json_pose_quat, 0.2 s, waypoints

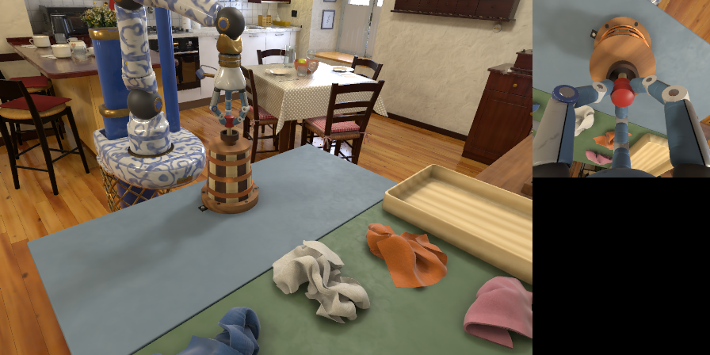R 404 104 267, -1 -2 -100, 3 100 -2, 23, tips 0 -18 145, 18 10 145, -17 10 144. Base. Camera 1170 -424 598, -65 58 -49, 65 76 4
{"arm": {"position": [0.404, 0.104, 0.267], "rotation": [0.007, -0.017, -1.000, 0.011], "gripper": 0.023, "thumb": [0.000, -0.018, 0.145], "index": [0.018, 0.010, 0.145], "middle": [-0.017, 0.010, 0.144]}, "base": [0.000, 0.000, 0.000]}

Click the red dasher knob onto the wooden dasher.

{"arm": {"position": [0.404, 0.104, 0.266], "rotation": [0.008, -0.017, -1.000, 0.011], "gripper": 0.003, "thumb": [0.000, -0.019, 0.145], "index": [0.017, 0.010, 0.145], "middle": [-0.016, 0.010, 0.144]}}
